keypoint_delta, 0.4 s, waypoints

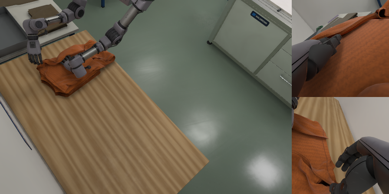R -503 1233 1003, 3 99 -10, 23 -11 -97, 34, tips 15 22 125, 23 71 125, 5 72 125, -13 71 121, -33 72 110. L -317 1342 1046, -15 95 26, 61 30 -73, 30, tips 56 -104 74, 30 -143 97, 5 -153 102, -20 -145 97, -44 -122 85. Base. Camera 1362, 14 84 53, 99 -16 0

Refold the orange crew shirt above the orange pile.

R492504501496499498508502511t500500499i500500500m500500500r500500500l500500500 L500500500498499503503502497i500501500m500501502r500500500l500501500 B500500500
